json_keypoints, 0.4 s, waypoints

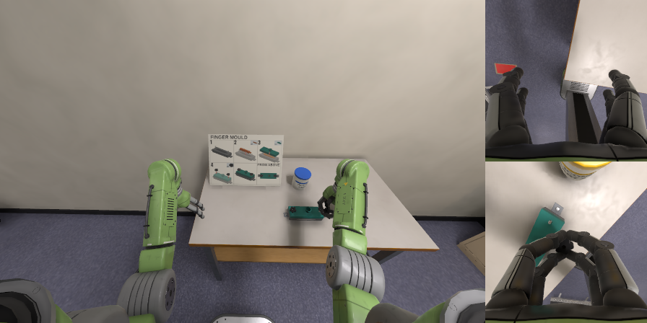R 509 -367 107, -1 0 -100, -83 -55 1, 0, tips 19 -5 145, 18 7 146, -18 5 146, -18 -6 147. L 467 251 138, 0 0 -100, 16 -99 0, 126, tips 18 74 147, 18 -74 147, -18 -74 147, -18 74 147. Base. Camera 117 1 753, 74 1 -67, 2 -100 0
{"right": {"points": [510.4, -367.0, 227.4, 517.7, -361.8, 107.3, 501.1, -372.9, 107.5], "thumb": [19.0, -5.2, 145.3], "index": [18.4, 7.0, 145.5], "middle": [-18.4, 5.2, 145.7], "ring": [-18.4, -5.6, 146.7]}, "left": {"points": [467.3, 250.5, 258.4, 478.6, 178.7, 138.2, 455.4, 323.0, 138.6], "thumb": [18.4, 74.0, 146.6], "index": [18.4, -74.1, 146.5], "middle": [-18.4, -74.1, 146.5], "ring": [-18.4, 74.1, 146.5]}, "base": [0.0, 0.0, 0.000]}

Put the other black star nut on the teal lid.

{"right": {"points": [524.7, -363.1, 205.8, 528.0, -353.6, 85.9, 521.3, -372.4, 85.8], "thumb": [18.1, 1.9, 141.7], "index": [18.4, -6.2, 139.3], "middle": [-18.4, -7.7, 139.6], "ring": [-18.4, 11.4, 137.7]}, "left": {"points": [467.3, 250.5, 258.4, 478.6, 178.7, 138.2, 455.5, 322.9, 138.5]}, "base": [0.0, -0.1, 0.000]}
